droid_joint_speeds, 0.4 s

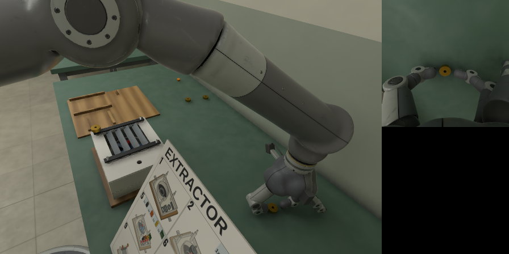R joints 19 69 -13 54 -5 69 -26, 718 -306 5, 0 0 -100, 92 -40 0, 37, tips 0 -31 158, 30 125 157, 0 29 160, -30 123 159. Torso joints 824. Base. Camera 344 -406 511, 48 62 -63, 81 -58 5

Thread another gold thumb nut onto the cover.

[0.00, 0.03, 0.01, -0.02, 0.01, -0.02, 0.01, 0.76, 0.000, 0.006, 0.000, 0.000, 0.000, 0.000, 0.000, -0.004, 0.000, 0.000, 0.000, 0.000, 0.000, 0.000, 0.000, 0.000]
